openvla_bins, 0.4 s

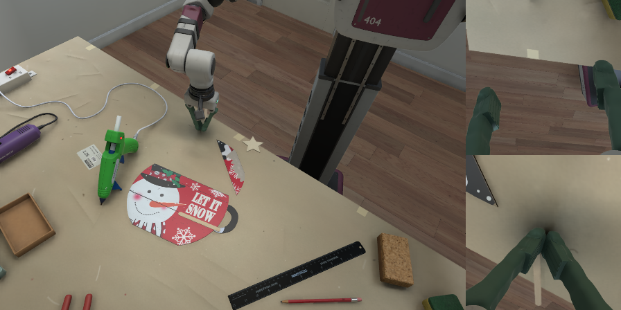R -93 -88 935, -7 65 75, -96 -24 11, 0. L 617 237 566, -6 62 79, -97 -23 11, 100. Camera 710, 6 -62 -79

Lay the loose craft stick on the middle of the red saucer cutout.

131 78 162 136 109 101 54 129 128 128 128 128 128 255
